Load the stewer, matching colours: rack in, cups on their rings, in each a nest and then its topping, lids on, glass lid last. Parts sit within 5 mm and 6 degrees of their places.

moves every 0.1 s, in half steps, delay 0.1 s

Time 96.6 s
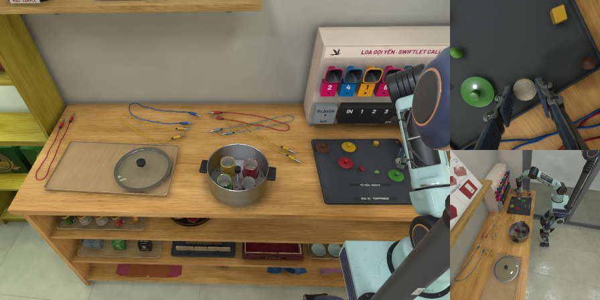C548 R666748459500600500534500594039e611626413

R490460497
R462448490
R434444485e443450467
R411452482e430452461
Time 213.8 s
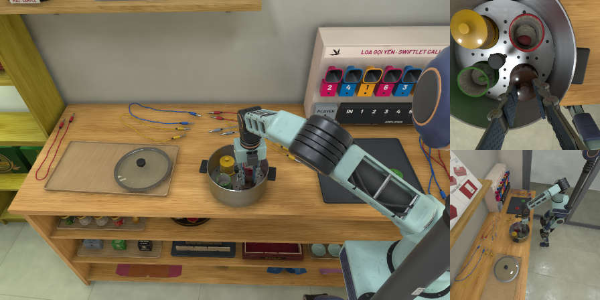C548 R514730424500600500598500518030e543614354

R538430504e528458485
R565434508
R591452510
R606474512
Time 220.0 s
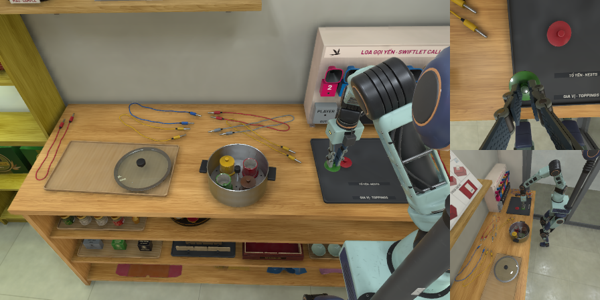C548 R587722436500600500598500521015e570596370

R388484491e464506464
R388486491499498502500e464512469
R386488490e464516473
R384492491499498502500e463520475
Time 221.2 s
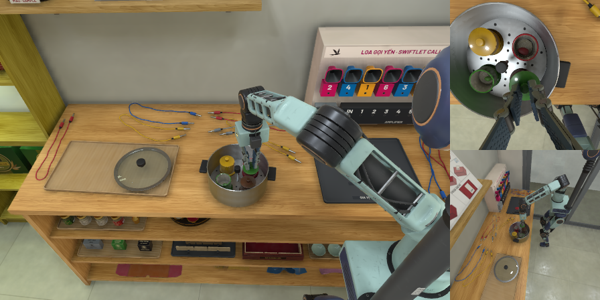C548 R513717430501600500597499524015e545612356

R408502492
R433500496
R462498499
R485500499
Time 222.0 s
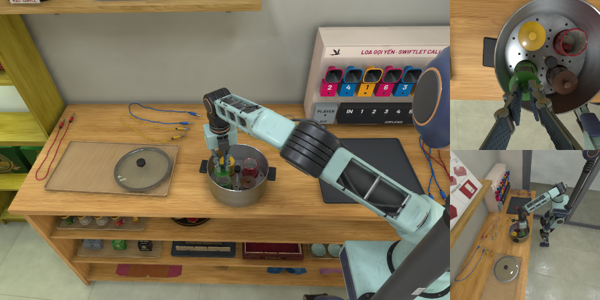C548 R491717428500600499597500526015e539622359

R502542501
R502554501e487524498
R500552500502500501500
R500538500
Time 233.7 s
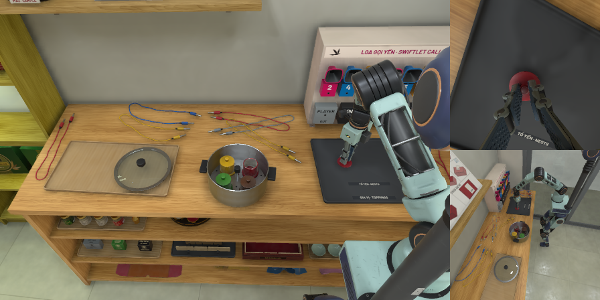C548 R611745459500600500577500564014e583615401

R496490498
R490472497
R469456496
R438450494
R415448491
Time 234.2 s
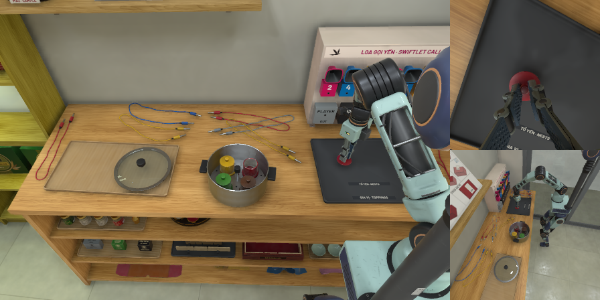C548 R608740459500600500577500564014e582612397

R403452488e451478451
R400458486e450484453
R396460488e457488456
R396462488e462490456
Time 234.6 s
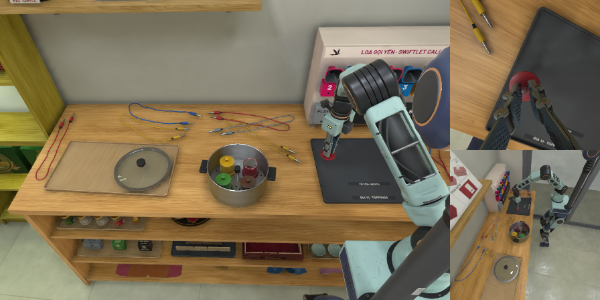C548 R588729456501600500577499564014e572607387

R397464487e464494460
R397464487e465498462
R394466488e468500466
R394470488e468506470
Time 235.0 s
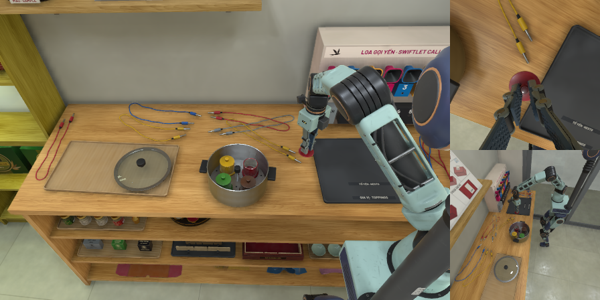C548 R566721453501600500577499564014e564605378

R394476488e468510475
R391482486e466516479
R391490486e466522483
R393496487e466528487
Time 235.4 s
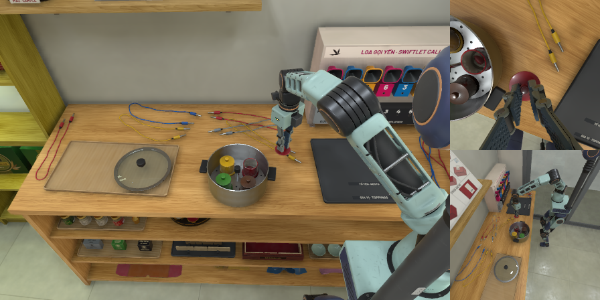C548 R543716450501600500577499564014e557607372

R399504488e468534493
R413510490e473532496
R438510494501500503500e480524499
R464506496
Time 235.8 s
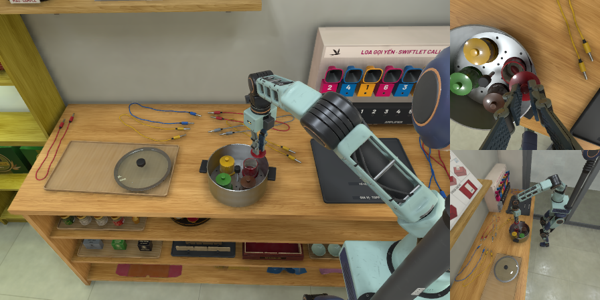C548 R522716447502600500577499564014e550614370

hold
hold
R500500500
hold
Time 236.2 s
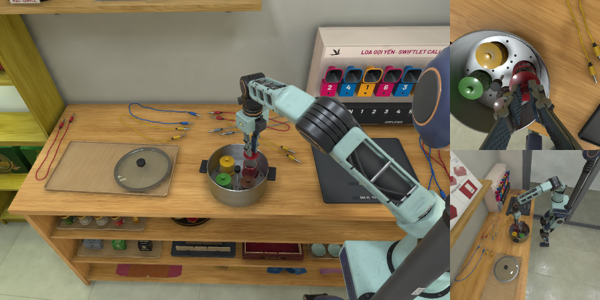C548 R517717446501600500577499564014e548616370

R500512500
R502532501
R501546503
R501552503
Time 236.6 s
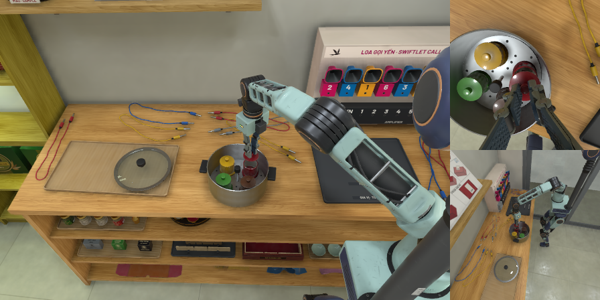C548 R517720446500600500577500564014e548617371

R500546500
R500534500
R500518500
hold
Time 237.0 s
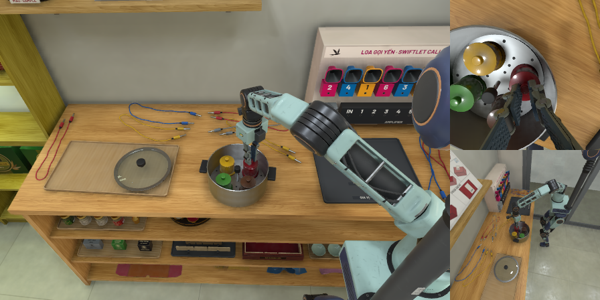C548 R517730447500600500577500564014e546621373

hold
hold
hold
hold
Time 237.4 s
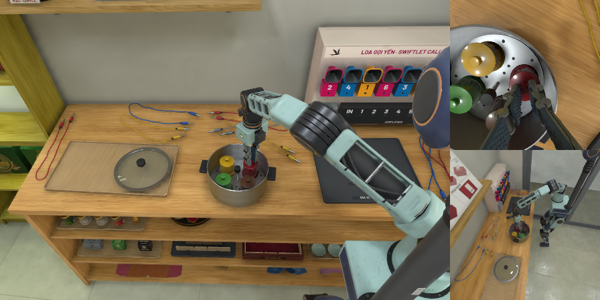C548 R517730447500600500577500564014e546622373

hold
R500502500500500500515
hold
hold
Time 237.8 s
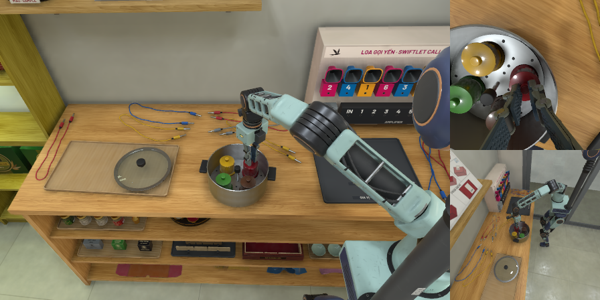C548 R517731447500600500577500564016e546622373

hold
R500492500
R500476500
R490458502
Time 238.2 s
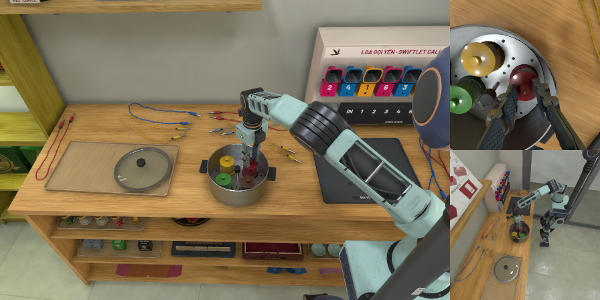C548 R517730447500600500577500564030e546622373

R474442507e499496493
R452444512
R428460518
R420480522
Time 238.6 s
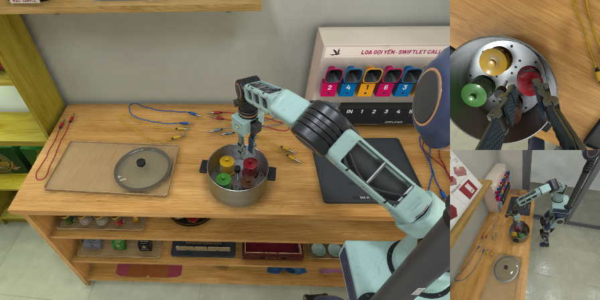C548 R511719448500600500577500564030e546621372

R420494522
R437506515
R462516510
R482516504
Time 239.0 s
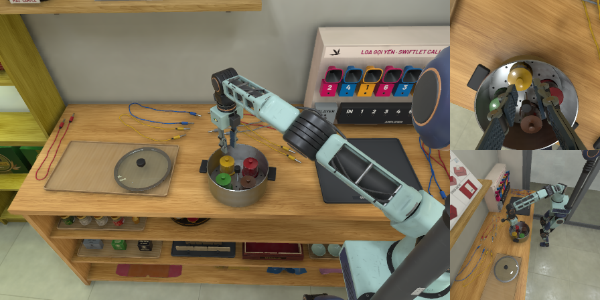C548 R496717452501600500577499564030e544634380

R495510502
R497502501
hold
hold
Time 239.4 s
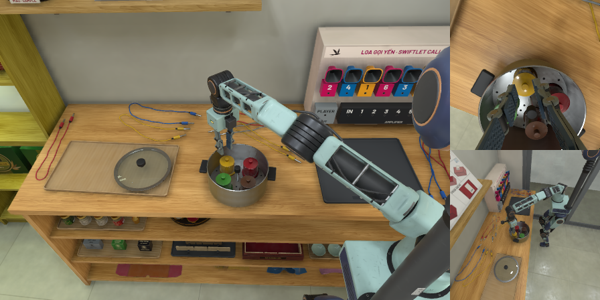C548 R493719453500600500577500564030e544638382

hold
B500503500
B500508500
B500512500
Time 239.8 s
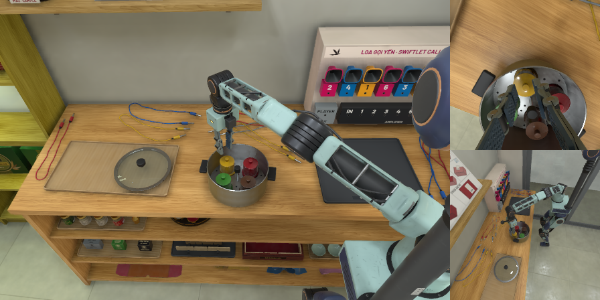C548 R493719453500600500577500564030e544637382

B500516500
B500520500
B500523500
B500526500
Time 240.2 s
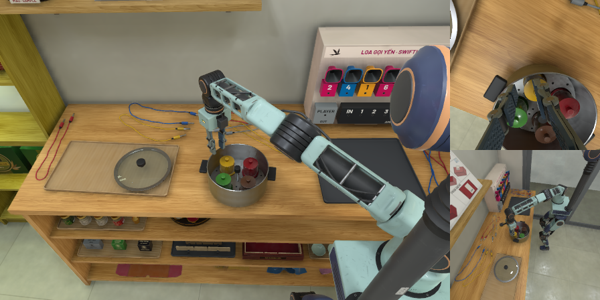C548 R485719453500600500577500564030e537637382

B500529500
B500531500
B500534500
B500535500
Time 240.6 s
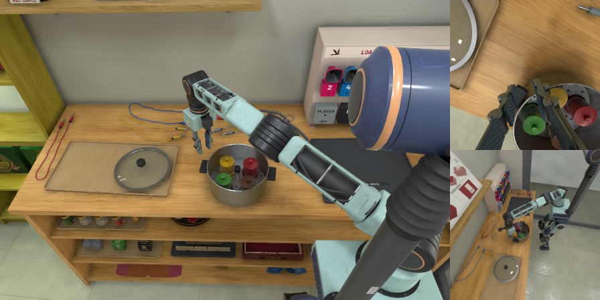C548 R472719453500600500577500564030e525637382

B500537500
B500538500
B500538500
B500538500
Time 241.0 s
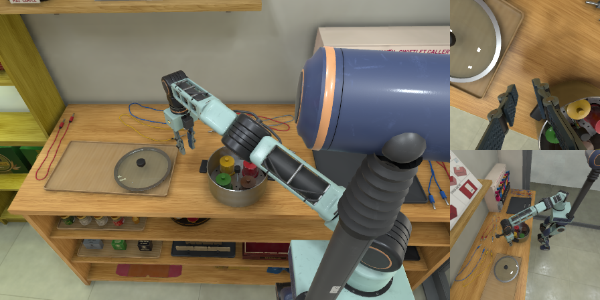C548 R456719454500600500577500564030e509637383

B500538500
B500538500
B500536500
B499535500
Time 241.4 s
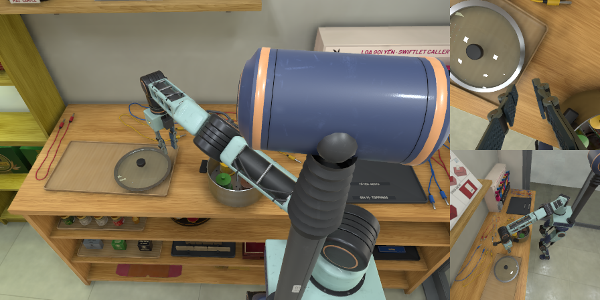C548 R439719454500600500577500564030e493637383

B499532500
B500530500
B500527500
B500525500
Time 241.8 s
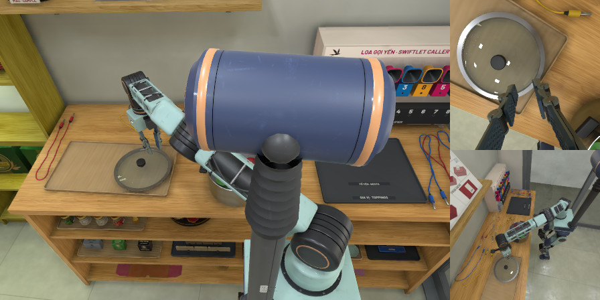C548 R426719454500600500577500564030e478637383

B500521500
B500517500
B500513500
B500510500
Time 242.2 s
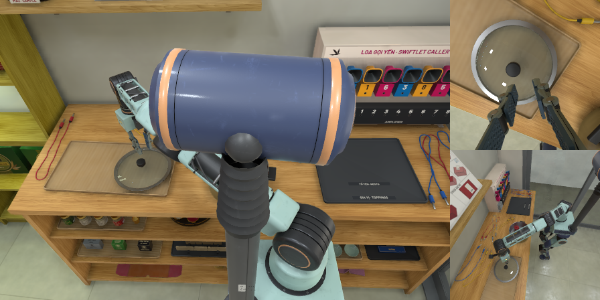C548 R417719455500600500577500564030e469637384

B500506500
hold
hold
hold
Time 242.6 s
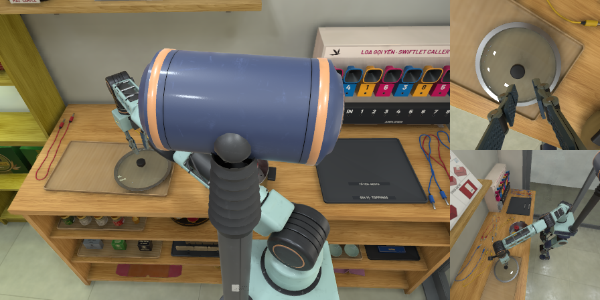C548 R415719455500600500577500564030e466637384

hold
R493520501502500501529
R487542500
R479566501501500503500
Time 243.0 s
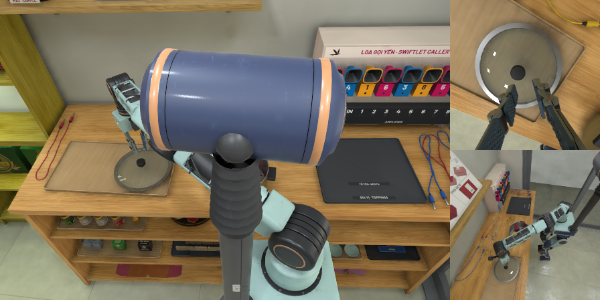C548 R414722455500600501577500564033e466638384

R477578502503498504500
R484570501
R491550500504500502500
R497532501
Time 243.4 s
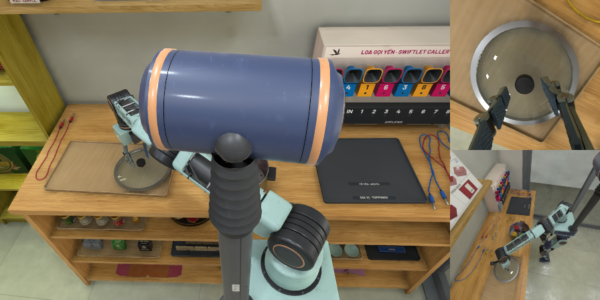C548 R410737455499600502577500564059e464647385

R498522499
R500512500
hold
hold
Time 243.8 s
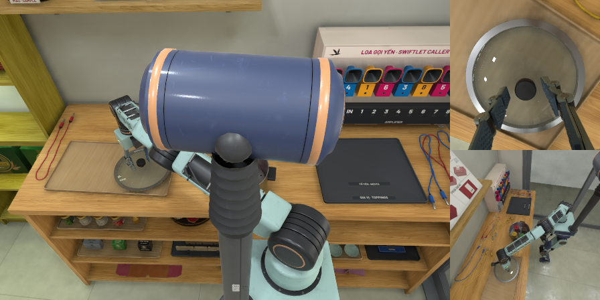C548 R410741455498600503577500564059e463649385

hold
R500500500500500500460
R500500500500500500460
R499500502500500500460
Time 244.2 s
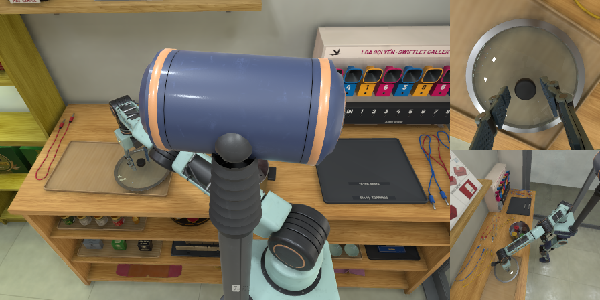C548 R410741455498600503577500564052e463649385

R499500502500500500468
R500500500
hold
R500496500
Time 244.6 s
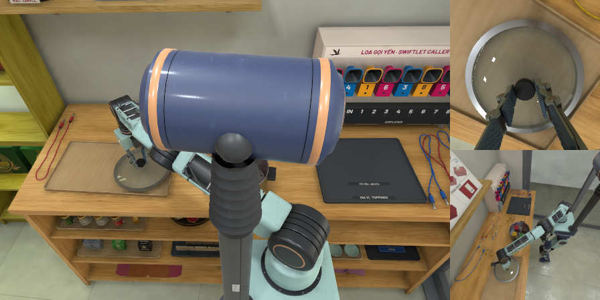C548 R410741455498600503577500564034e464649385

R503480499
R505458498
R520432496
R539416493e505422471
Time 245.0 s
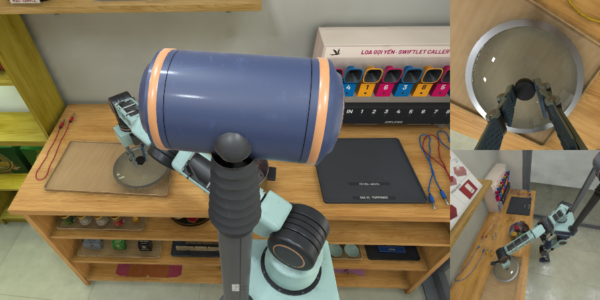C548 R411735455498600503577500564033e464646384

R562416488e510408462
R576426482
R589438482
R594450482
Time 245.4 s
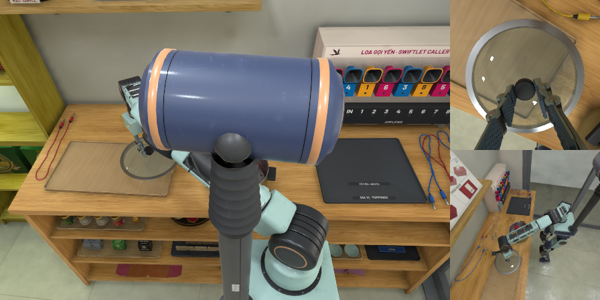C548 R425719452497600503576500564033e466626376

R599460480
R602468479e536436473
R602476479498502499500e535446475
R605484478
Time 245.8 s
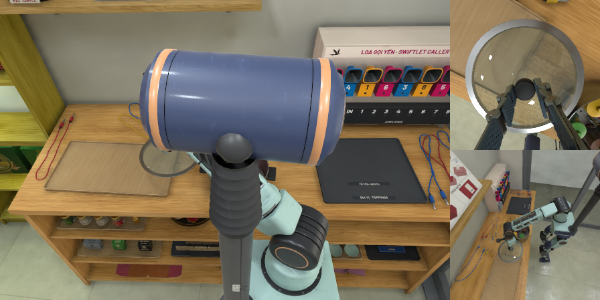C548 R446711448497600503576500565033e474609369

R605488478
R606492479
R605496478
R605498478e540466491
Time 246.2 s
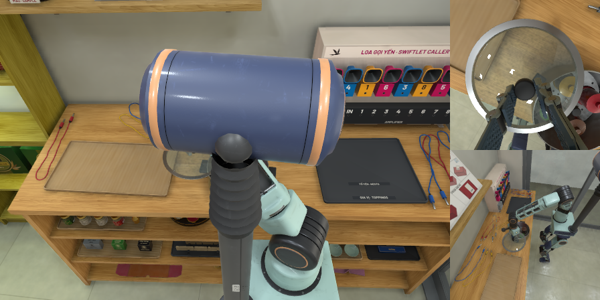C548 R469710444498600503577500564033e484598366

R598496478e537472494
R590498480e536474496
R570498486
R547498490
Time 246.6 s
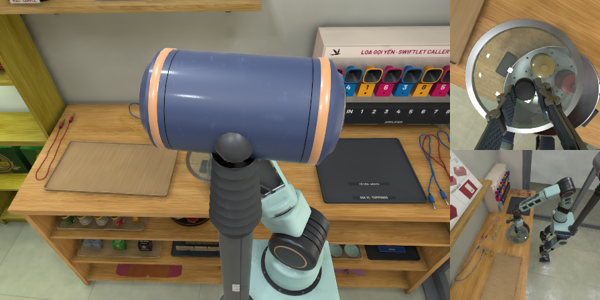C548 R489710439498600503577500564033e493591364

R522496496
hold
hold
hold
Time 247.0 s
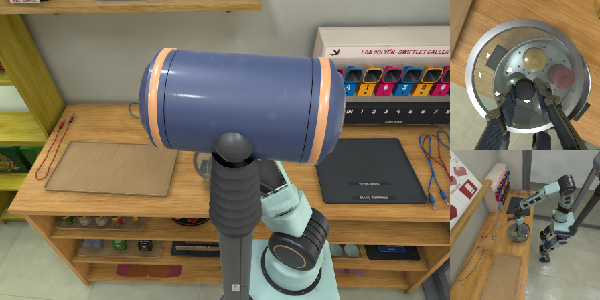C548 R493709439498600503577500564033e496589364

R514504498
R530512495
R544518493
R548520493
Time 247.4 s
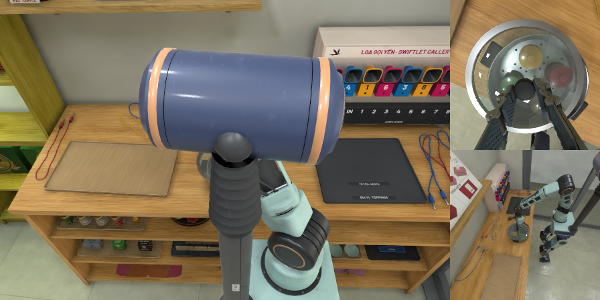C548 R497712438498600503577500564033e497589365

R537520494
R522520496
R510518498
R504514500
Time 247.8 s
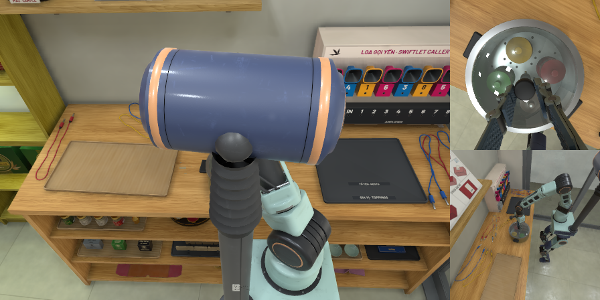C548 R504717437498600503577500564033e500589368

R501506498
R499504497
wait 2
R501506498498500499540
R501506498498500499540
R499506497499500502540
R499506497499500502540
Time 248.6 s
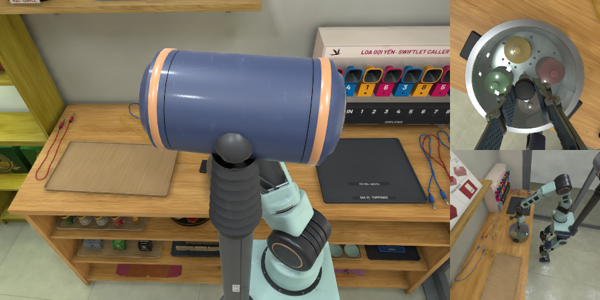C548 R505717437498600503577499564033e499590369

R499506497498500499540
R499506497498500499540
R500506500500500500540
R500500500499500502540
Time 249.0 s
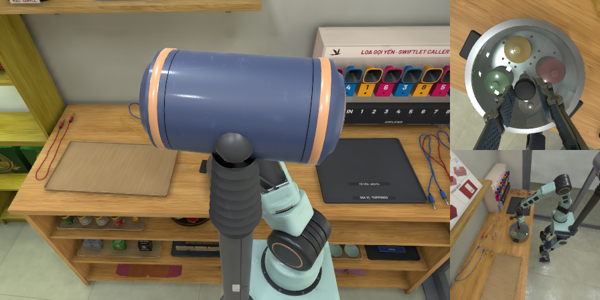C548 R505718437499600503577499564044e499590369

R500498500499500502540
R500500500500500500540
R500500500500500500540
R500500500500500500540
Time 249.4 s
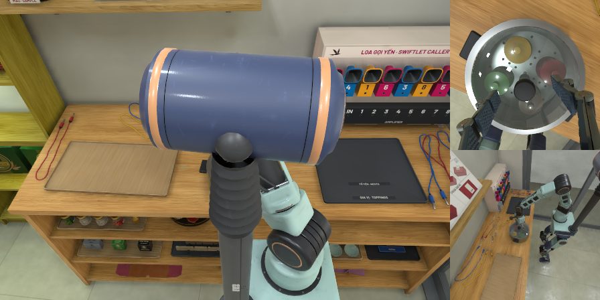C548 R505718437498600503577500564099e499590369

hold
hold
hold
hold
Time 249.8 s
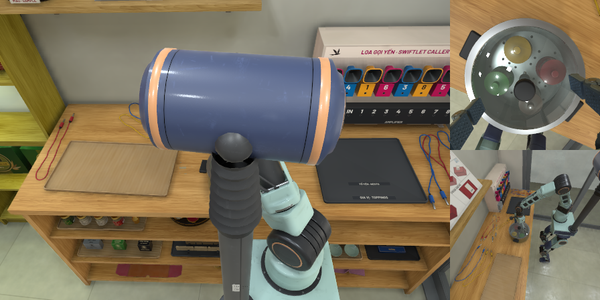C548 R505718437498600503577500564138e499590369

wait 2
R500488500e496500491
R500470500
R501444494
R504418484
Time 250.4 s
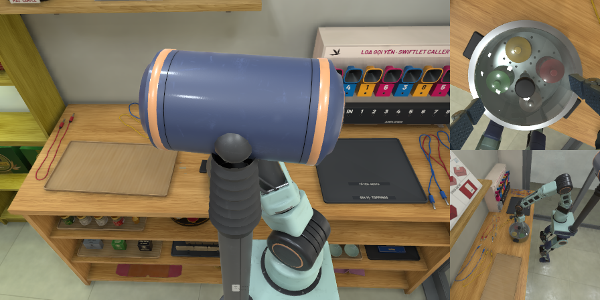C548 R505714437498600503577500564138e499589367

R509408464
R517414439
R522430424
R525444419
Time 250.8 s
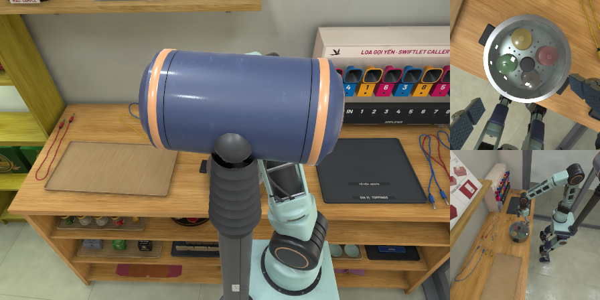C548 R507695428498600504577499564138e512580352

R521458426496500500500
R517470444
R510482467
R504492484
